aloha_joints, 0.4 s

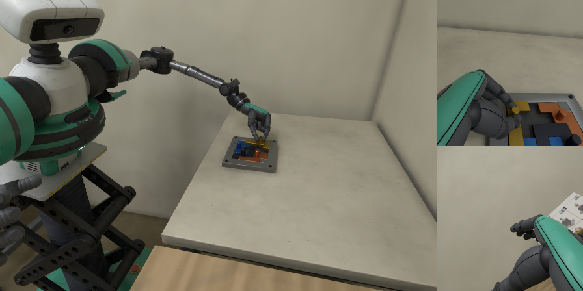R joints -12 16 60 138 -78 36 -148, 383 -406 295, 73 67 16, 57 -72 40, 96, tips 15 -12 123, 21 106 124, 4 106 125, -13 107 122, -28 104 102. L joints 80 81 -83 103 97 -22 41, 577 295 39, 19 -66 -73, -97 -23 -4, 3, tips 16 -32 124, 16 -56 126, 6 -45 63, -11 -43 57, -21 -40 52. Torso joints 205. Base. Camera 640 -580 475, -21 85 -48, 97 24 0
[1.388, 1.420, -1.447, 1.803, 1.686, -0.388, 0.710, 0.03, 0.016, -0.032, 0.124, 0.016, -0.056, 0.126, 0.006, -0.045, 0.063, -0.011, -0.043, 0.057, -0.021, -0.040, 0.052, -0.203, 0.285, 1.040, 2.409, -1.360, 0.633, -2.589, 1.00, 0.015, -0.012, 0.123, 0.021, 0.106, 0.124, 0.004, 0.106, 0.125, -0.013, 0.107, 0.122, -0.028, 0.104, 0.102, 0.205, 0.000, 0.000, 0.000]

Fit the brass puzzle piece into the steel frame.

[1.378, 1.420, -1.453, 1.801, 1.669, -0.371, 0.724, 0.00, 0.018, -0.048, 0.119, 0.019, -0.041, 0.120, 0.006, -0.045, 0.063, -0.011, -0.043, 0.056, -0.021, -0.040, 0.053, -0.203, 0.284, 1.040, 2.409, -1.360, 0.633, -2.590, 1.00, 0.015, -0.012, 0.123, 0.021, 0.106, 0.124, 0.004, 0.106, 0.125, -0.013, 0.107, 0.122, -0.028, 0.104, 0.102, 0.205, 0.000, 0.000, 0.000]
